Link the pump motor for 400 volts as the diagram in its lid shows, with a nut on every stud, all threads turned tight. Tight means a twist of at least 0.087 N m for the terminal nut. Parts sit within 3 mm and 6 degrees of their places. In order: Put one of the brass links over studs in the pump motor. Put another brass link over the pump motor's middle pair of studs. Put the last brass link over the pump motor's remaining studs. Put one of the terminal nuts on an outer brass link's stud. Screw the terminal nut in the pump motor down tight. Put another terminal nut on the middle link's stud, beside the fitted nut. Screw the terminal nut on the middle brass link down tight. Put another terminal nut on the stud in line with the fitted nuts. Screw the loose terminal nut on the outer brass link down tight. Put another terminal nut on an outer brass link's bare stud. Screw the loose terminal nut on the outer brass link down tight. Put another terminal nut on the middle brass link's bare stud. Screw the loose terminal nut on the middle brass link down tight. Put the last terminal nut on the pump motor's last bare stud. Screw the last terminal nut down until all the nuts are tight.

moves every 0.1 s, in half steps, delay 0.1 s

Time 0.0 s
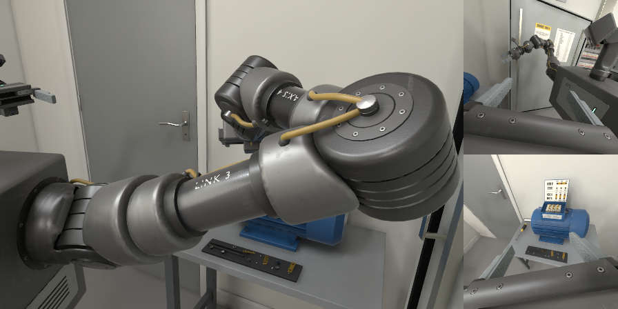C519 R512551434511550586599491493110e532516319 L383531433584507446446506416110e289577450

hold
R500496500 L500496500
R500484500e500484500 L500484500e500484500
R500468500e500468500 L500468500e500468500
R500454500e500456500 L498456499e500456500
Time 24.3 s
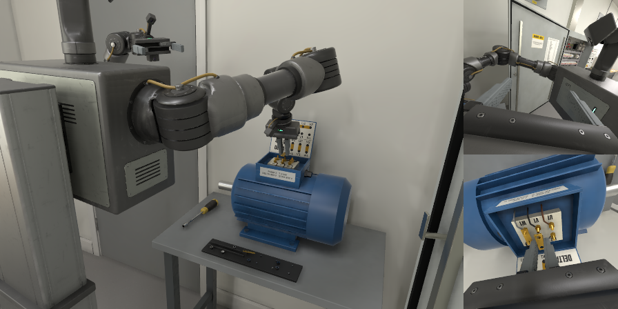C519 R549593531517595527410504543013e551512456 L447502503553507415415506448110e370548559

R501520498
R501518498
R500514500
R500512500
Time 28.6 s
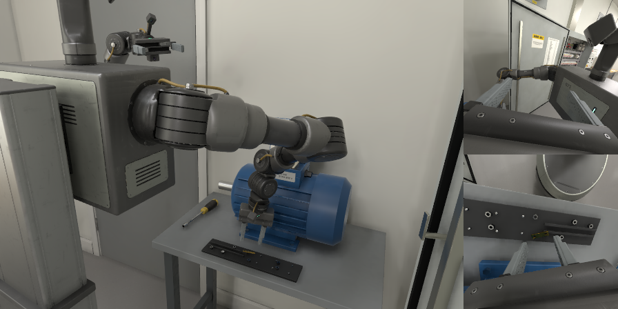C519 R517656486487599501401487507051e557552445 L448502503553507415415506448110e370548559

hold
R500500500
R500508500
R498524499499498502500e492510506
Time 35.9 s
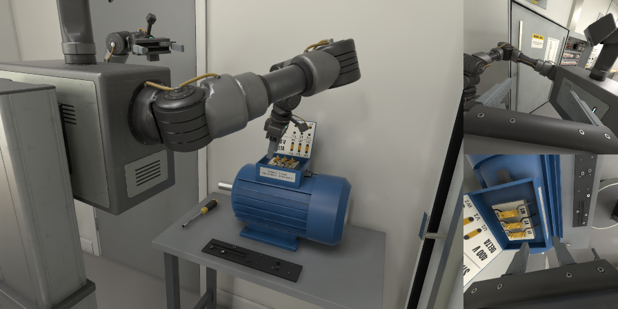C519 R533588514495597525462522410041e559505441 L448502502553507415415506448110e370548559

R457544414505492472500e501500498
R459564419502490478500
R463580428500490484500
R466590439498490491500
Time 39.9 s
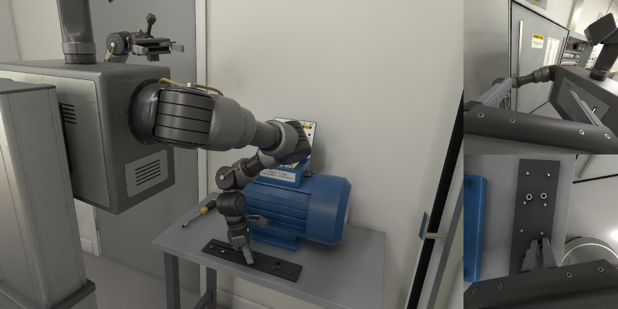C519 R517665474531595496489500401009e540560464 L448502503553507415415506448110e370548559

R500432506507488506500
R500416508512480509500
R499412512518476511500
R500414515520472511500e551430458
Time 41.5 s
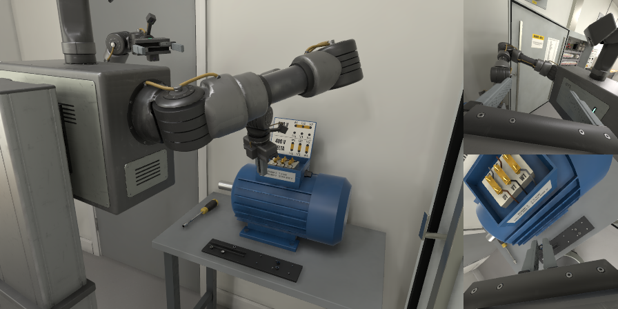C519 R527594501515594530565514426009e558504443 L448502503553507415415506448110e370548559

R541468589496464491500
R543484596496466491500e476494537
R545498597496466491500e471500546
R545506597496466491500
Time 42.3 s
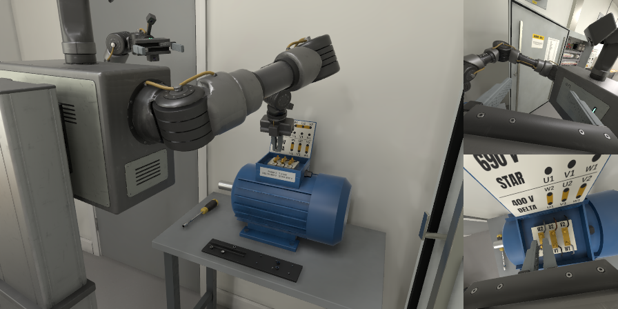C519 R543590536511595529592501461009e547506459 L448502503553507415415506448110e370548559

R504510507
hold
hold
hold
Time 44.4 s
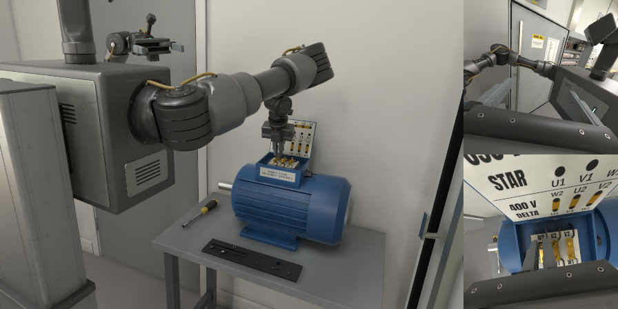C519 R544595538511595529593500464009e547509461 L448502503553507415415506448110e370548559

hold
hold
R501502498496500501500
R499504496486500505500
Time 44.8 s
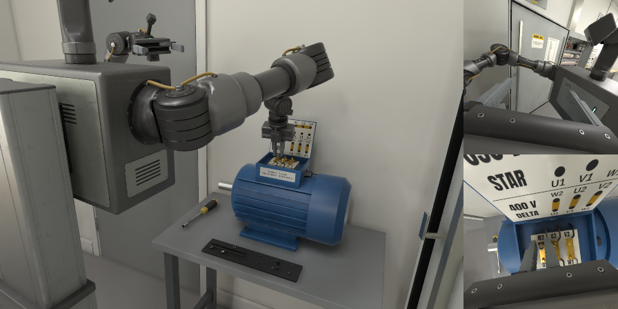C519 R544596538511595528593500464015e547509461 L448502503553507415415506448110e370548559

R497506495477500508500
R497506497472500511500
R497506495472500511500
R498504493472500511500
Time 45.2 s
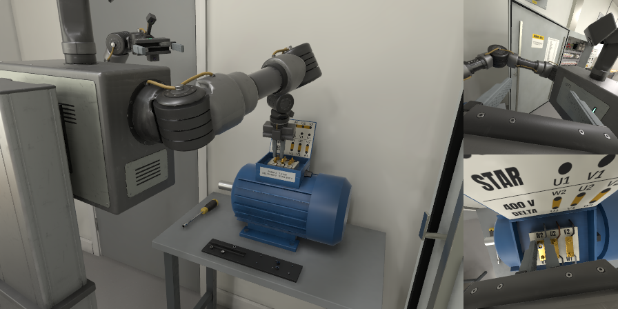C519 R544597537503600508593500464015e538511470 L448502503553507415415506448110e370548559

R497502495477500508500
R496500499489502503500
R498500499496504501493
R503500497498500499500
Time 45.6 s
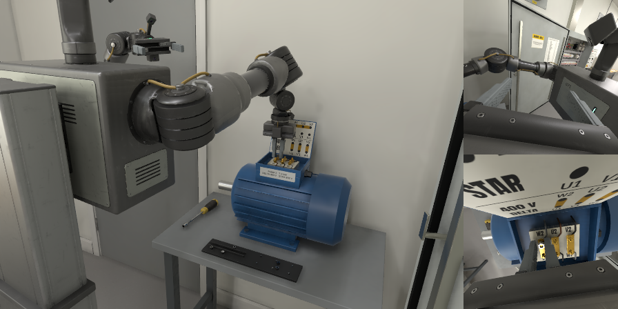C519 R543597537500600500593500462015e530513477 L447502503553507415415506448110e370548559

R502500499500496500500
hold
hold
R500500500500500500497
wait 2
R500502500500516500500
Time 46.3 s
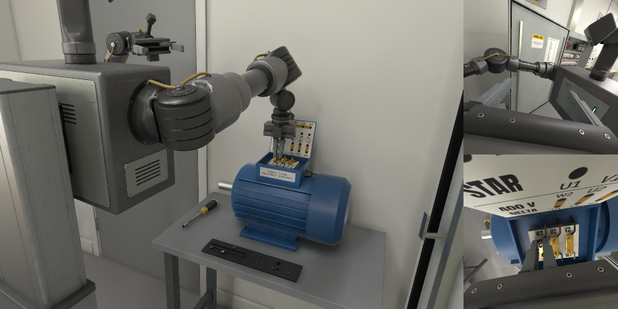C519 R543597536500600500593500464009e530513477 L448502503553507415415506448110e370548559

R500502500500536500500
R500502500500568500500
R500502500500594500500e504512499
R500502500500608500500e502502499
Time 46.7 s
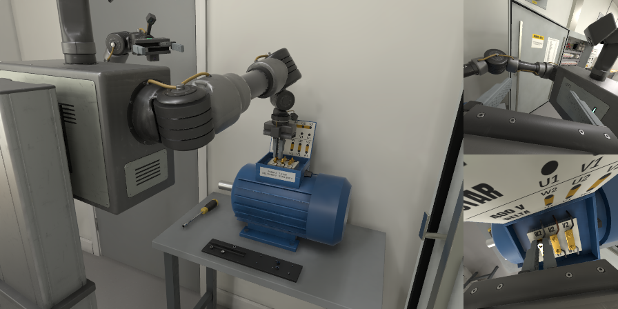C519 R543597536500600500575500434009e530515477 L448502503553507415415506448110e370548559

R501502498500612500500
R501502498500612500500e497504503
R501502498498612499500e498500501
R501502498500612500500e498496501
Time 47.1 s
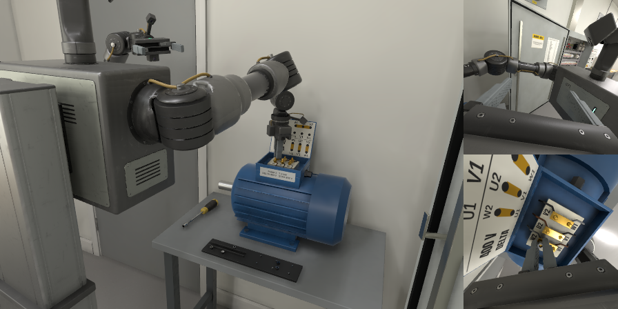C519 R543597536500600500504500400009e530515477 L448502503553507415415506448110e370548559

R501502498500610500500e500500500
R501502498500612500500e502504499
R501502498499612502500e500500500
R501502498499612502500
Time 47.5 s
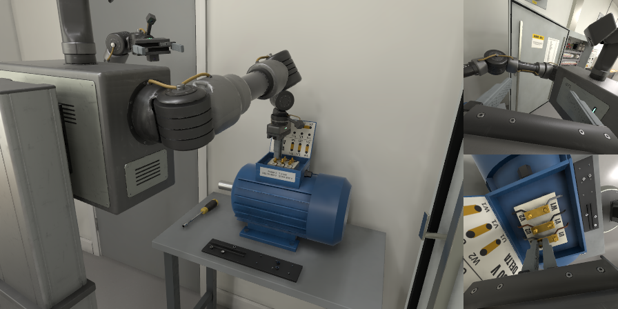C519 R543597537500600501424500435009e530515477 L448502503553507415415506448110e370548559

R501502498498610499500e500502500
R501502496498612499500e500500500
R501502496500610500500e500498500
R501502496499612502500e500500500
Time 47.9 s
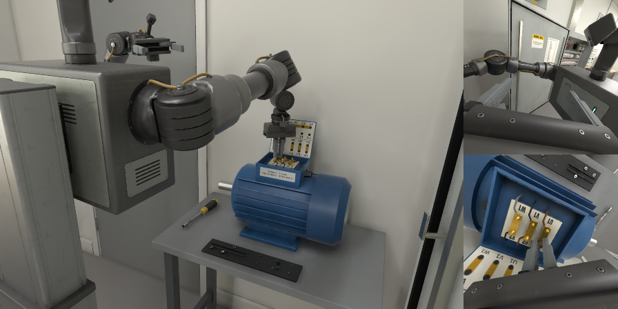C519 R543597537500600500401500510009e530515477 L448502503553507415415506448110e370548559

R499502496499610502500
R499502498500612500500e502510501
R499502498498604499506e499506502
R499500498499570502500
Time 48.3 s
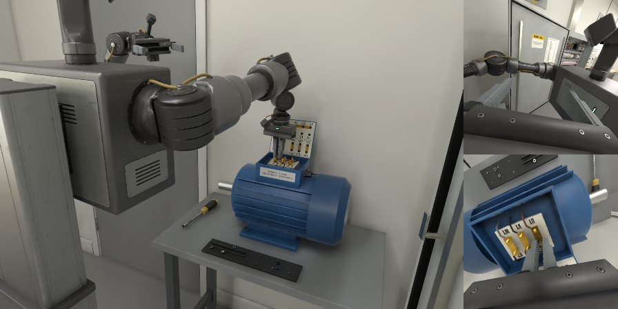C519 R544597537501600500437500577009e530516477 L448502503553507415415506448110e370548559

R499498498499522502500
R500498500500460500500
R500498500500412500500e499476496
R500500500500390500500
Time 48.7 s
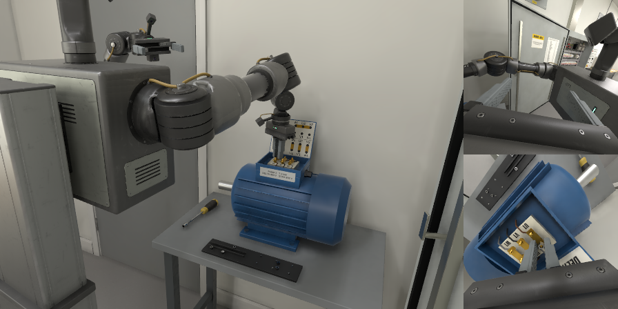C519 R544597536500600500423500564015e530515477 L448502503553507415415506448110e370548559

R501498498500386500500
R500498500502384501500
R500500500500384500500e498492499
R500500500500384500500e500502500
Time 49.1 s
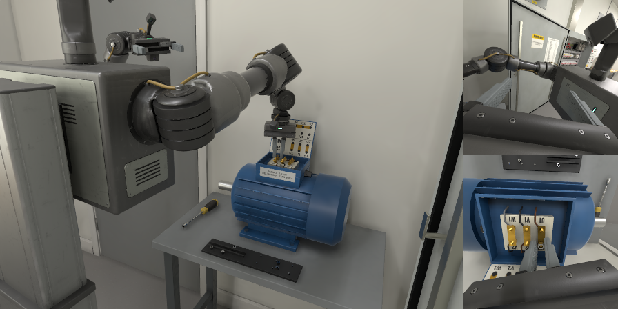C519 R543597536500600500400500496015e530511477 L447502503553507415415506448110e370548559

R500500500500386500500e502504499
R500500500500384500500e503500497
R500500500500386500500e500500500
R498500499500384500500e498498501
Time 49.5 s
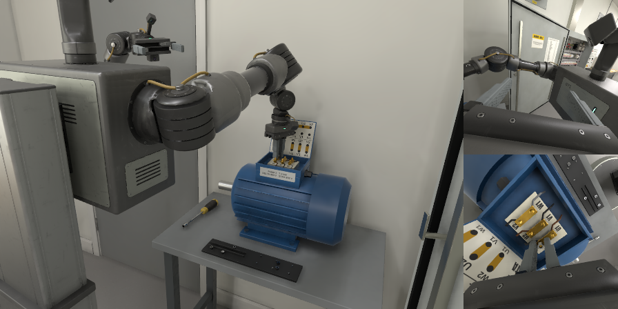C519 R544597536500600500436500423015e530511477 L448502503553507415415506448110e370548559

R498500499500384500500e501496498
R500500500500384500500e501498498
R502498501502384501500e502500499
R500500500502386501500e505502497
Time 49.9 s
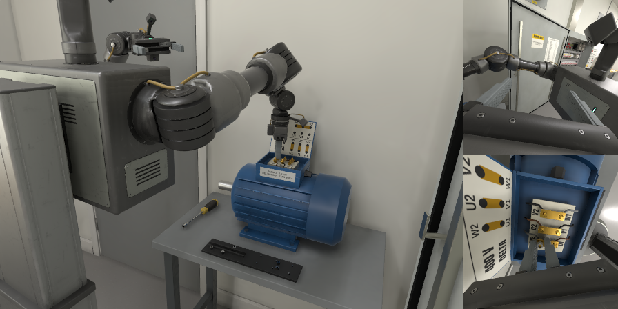C519 R543597536500600500525500403015e530511477 L448502503553507415415506448110e370548559

R500500500500386500500e500502500
R500500500500384500500e498500501
R500498500500384500500e500502500
R500500500500384500500e503500497
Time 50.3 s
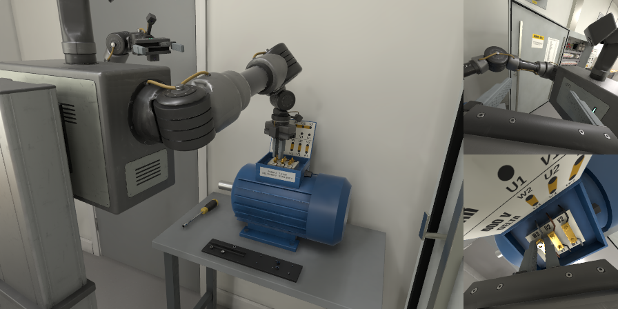C519 R543597536500600500583500444015e530511477 L448502503553507415415506448110e370548559

R500500500500392500493e501498498
R500500500500430500500
R500498500500468500500
hold
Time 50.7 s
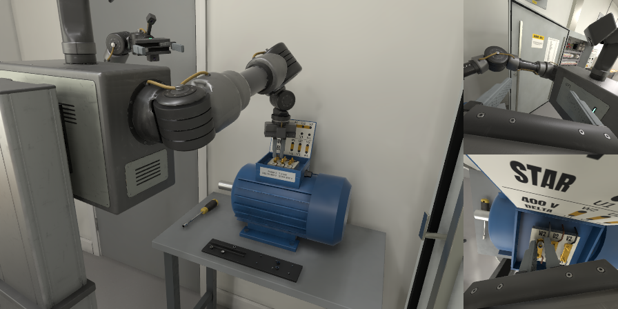C519 R543597536500600500600500503010e529510477 L448502503553507415415506448110e370548559

hold
R500500500500502500497
hold
hold
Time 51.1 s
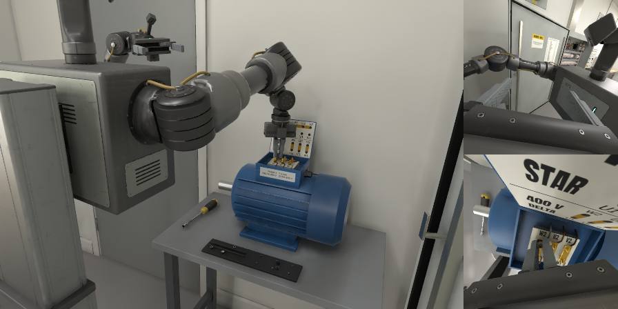C519 R543597536500600500600500505009e529511477 L448502503553507415415506448110e370548559

hold
R500500500500546500500
R500500500500592500500
R500500500500614500500
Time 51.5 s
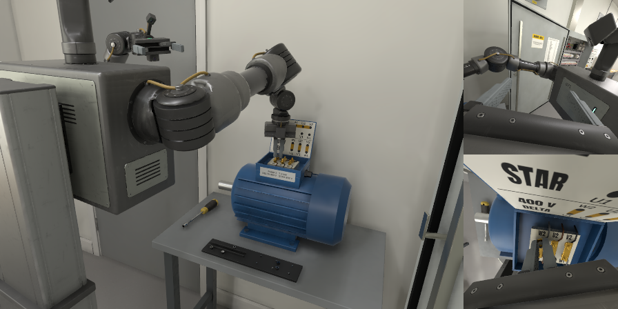C519 R543597536500600500593500463009e530513477 L448502503553507415415506448110e370548559

R500500500500614500500
R500500500500614500500e502510501
R500500500500616500500e500498500
R501500498500614500500
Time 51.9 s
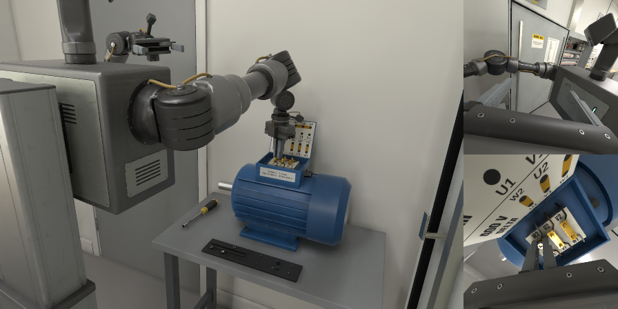C519 R543597536500600500544500410009e530515477 L448502503553507415415506448110e370548559

R501498498500616500500e500498500
R501498498498616499500e501496498
R501498498498614499500e498498501
R501498498500616500500e500500500
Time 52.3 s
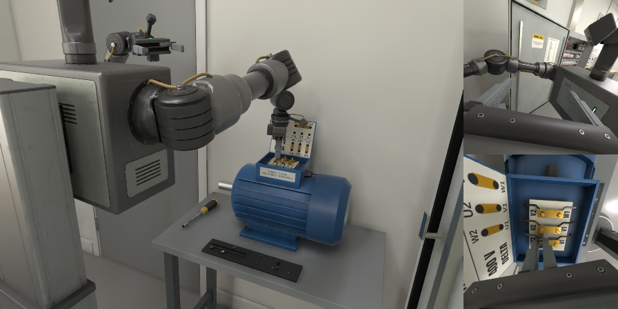C519 R543597537500600500454500411009e530515477 L448502503553507415415506448110e370548559

R501498498500616500500e500498500
R501498498500616500500e500500500
R501498498498618499500e498500501
R501498498498616499500e498500501
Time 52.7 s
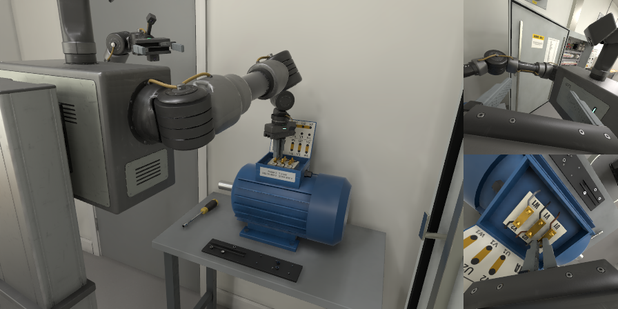C519 R543597537500600500406500465009e530515477 L448502503553507415415506448110e370548559

R501498498500616500500e500498500
R501498498500616500500e500500500
R499498498500614500500e500500500
R499498498500614500500
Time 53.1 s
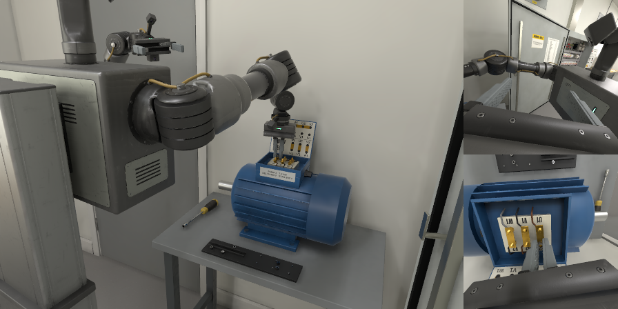C519 R544597537500600500411500546009e530515477 L448502503553507415415506448110e370548559

R499498498499608502506e499510502
R499498498499572502500
R499498498500524500500
R501500498500460500500
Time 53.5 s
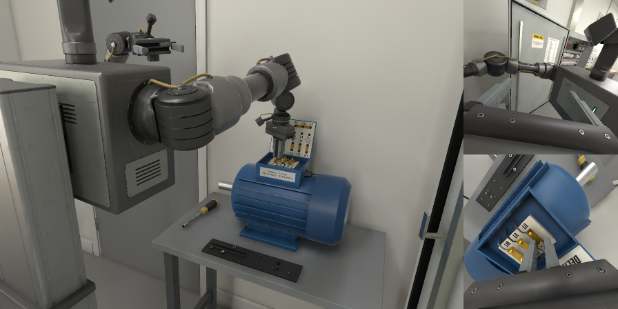C519 R543597536500600500446500584015e530517477 L448502503553507415415506448110e370548559

R500500500500412500500
R499500502500390500500
R499498502500384500500
R498500499500384500500
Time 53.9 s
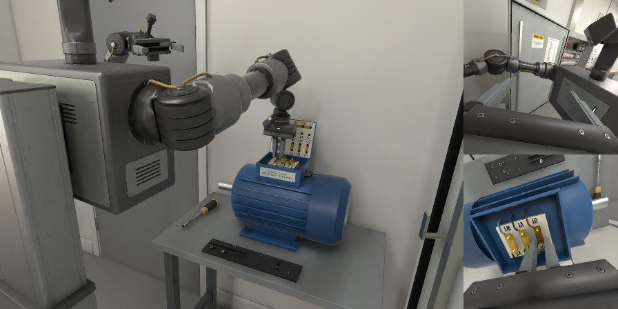C519 R544597536500600500404500528015e530514477 L448502503553507415415506448110e370548559

R499498498502384501500
R501500498502386501500e501488498
R502500501500384500500e498494499
R500500500500384500500e497504503
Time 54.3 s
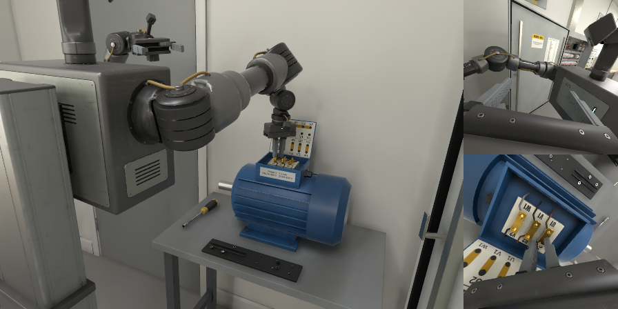C519 R544597536500600500421500438015e530511477 L448502503553507415415506448110e370548559

R500498500500386500500e502504499
R500500500500386500500
R500500500500384500500e501498498
R498500499500384500500e502504499
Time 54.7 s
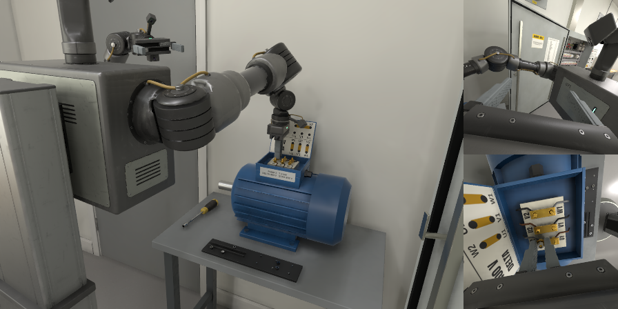C519 R543597536500600500493500400015e529511477 L448502503553507415415506448110e370548559

R500500500502384501500
R500500500502384501500e500496500
R500498500500384500500e500504500
R500500500500384500500e500504500
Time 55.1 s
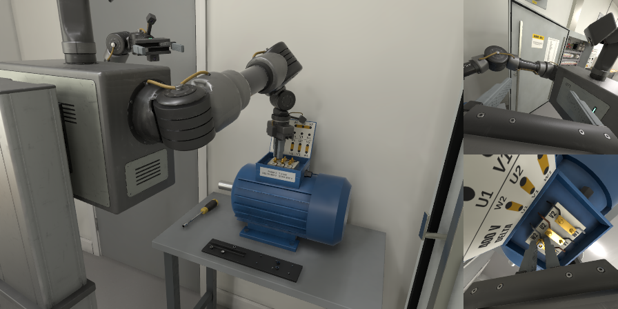C519 R543597536499600500561500421015e530511477 L448502503553507415415506448110e370548559

R500500500501384498500e500500500
R500500500501384498500e503498497
R501500498500392500493e502502499
R500498500499428502500
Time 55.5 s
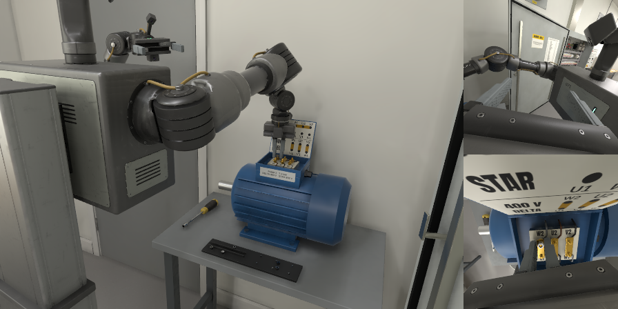C519 R544597536500600500600500492013e530511477 L448502503553507415415506448110e370548559

R500500500500470500500
hold
hold
R500500500500502500497
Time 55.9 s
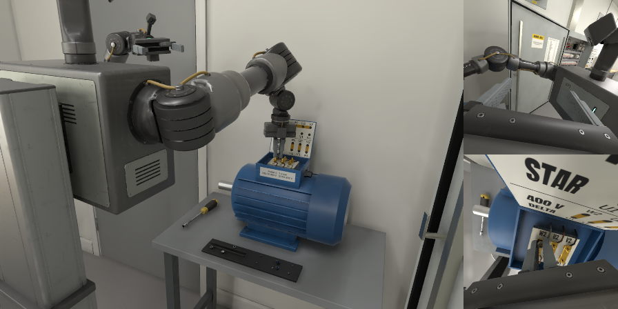C519 R543597536500600500600500505009e530511477 L448502503553507415415506448110e370548559

hold
hold
R500500500500546500500
R500500500500592500500
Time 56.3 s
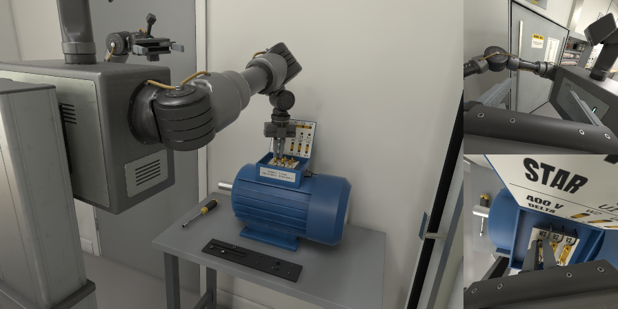C519 R543597536500600500600500493009e530511477 L448502503553507415415506448110e370548559

R500500500500614500500
R500498500500616500500
R500498500500616500500e502504499
R500498500500614500500
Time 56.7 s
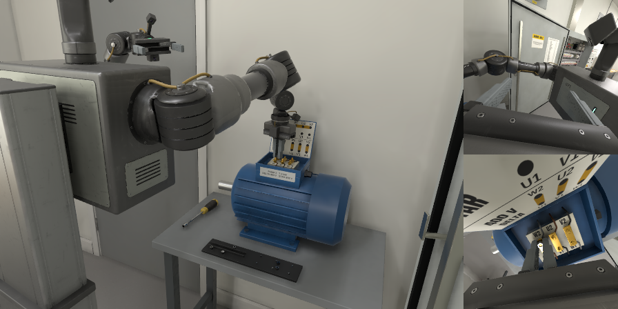C519 R543597536500600500562500421009e530515477 L448502503553507415415506448110e370548559

R500498500500614500500e503496497
R500498500500616500500
R501498498500616500500e503494497
R501498498500614500500
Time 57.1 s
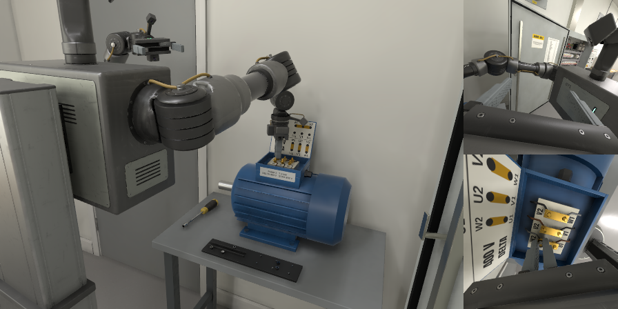C519 R543597537500600500483500401009e530515477 L448502503553507415415506448110e370548559

R501498498500616500500e500496500
R501498498500616500500e500498500
R501498498500614500500e498496501
R501498498500614500500e498498501
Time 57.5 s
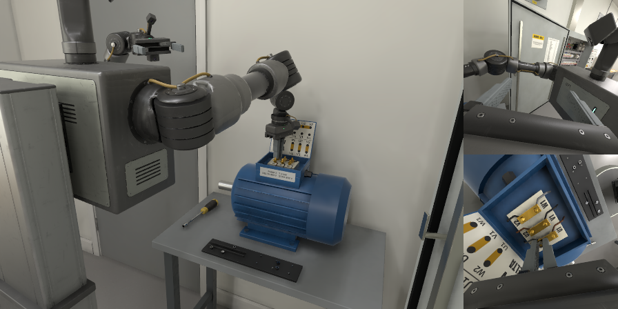C519 R543597537500600500416500446009e530515477 L448502503553507415415506448110e370548559

R501498498498616499500e501496498
R501498498500614500500e500498500
R499498498500616500500e500500500
R499498498499616502500e500502500
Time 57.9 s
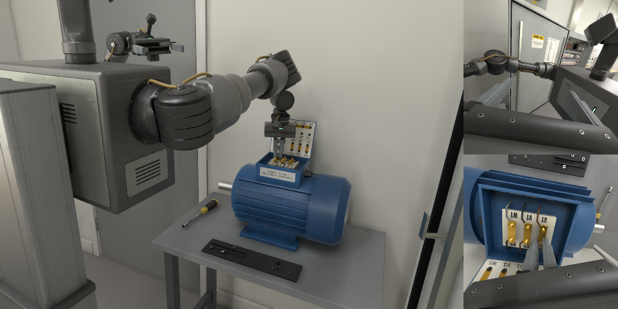C519 R544597537500600500407500537009e530515477 L448502503553507415415506448110e370548559

R499498498499616502500
R499498498500608500506
R499498498500570500500
R499498498500522500500
